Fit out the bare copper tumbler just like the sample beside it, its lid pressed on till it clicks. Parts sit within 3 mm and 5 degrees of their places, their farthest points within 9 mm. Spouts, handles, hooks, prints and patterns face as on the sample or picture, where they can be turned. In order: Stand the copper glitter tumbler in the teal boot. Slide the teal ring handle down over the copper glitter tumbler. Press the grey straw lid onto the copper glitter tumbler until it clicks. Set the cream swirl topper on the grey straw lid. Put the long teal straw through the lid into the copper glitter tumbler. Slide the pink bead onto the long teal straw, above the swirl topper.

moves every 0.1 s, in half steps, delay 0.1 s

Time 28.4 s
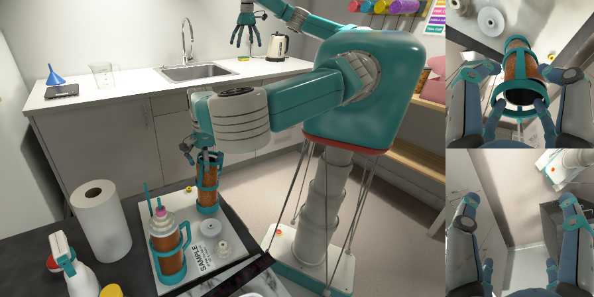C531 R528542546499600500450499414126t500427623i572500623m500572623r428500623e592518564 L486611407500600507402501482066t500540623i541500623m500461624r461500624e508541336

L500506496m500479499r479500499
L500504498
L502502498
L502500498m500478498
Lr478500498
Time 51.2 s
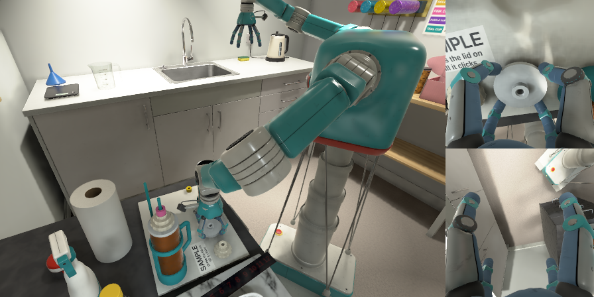C531 R528542546499600500450499414126t500427623i572500623m500572623r428500623e592518564 L490659381499600500415500552066t500541623i540500623m500462623r460500623e515559331

Lt500468488i455500478m500544477r545500478
L502494500
L500484500
L500468500
L500444500
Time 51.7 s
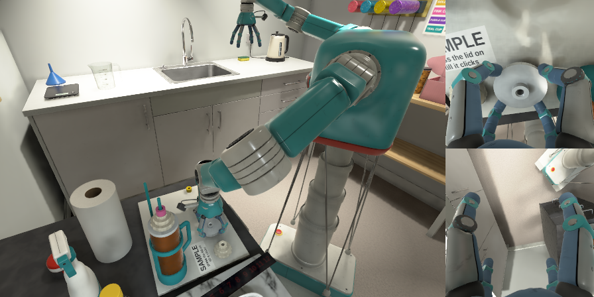C531 R528542546499600500450500414126t500427623i572500623m500572623r428500623e592518564 L490656381499600500415500552064t500540623i539500622m500462622r461500623e515556330

L502422500
L502406500
L500398500
L500394500
L502396500
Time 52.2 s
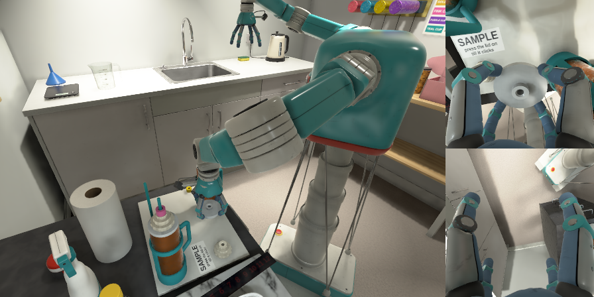C531 R528542546499600500450500414126t500427623i572500623m500572623r428500623e592518564 L490632381499600500415499552064t500540623i539500622m500462622r461500623e517539326

L500396502
L499396510
L497406530
L494418553
L493438575e460516535
